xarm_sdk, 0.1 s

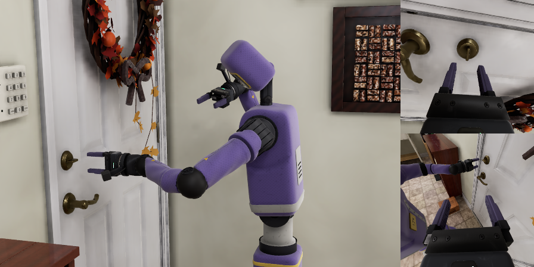R 271 -133 1204, 45 85 -27, 89 -44 12, 68. L 538 218 1056, 100 0 0, 0 0 100, 40. Camera -318 1790 1446, 30 -94 -17, -95 -30 -2
right.set_servo_cartesian([270.7, -133.0, 1203.6, 155.6, -72.6, 87.4])
right.set_gripper_position(850)
left.set_servo_cartesian([537.9, 218.1, 1056.3, 89.9, 0.1, 89.9])
left.set_gripper_position(500)

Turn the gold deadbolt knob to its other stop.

right.set_servo_cartesian([270.8, -133.1, 1203.5, 155.4, -72.6, 87.5])
left.set_servo_cartesian([562.3, 217.7, 1057.6, 89.9, 0.1, 89.9])
left.set_gripper_position(376)
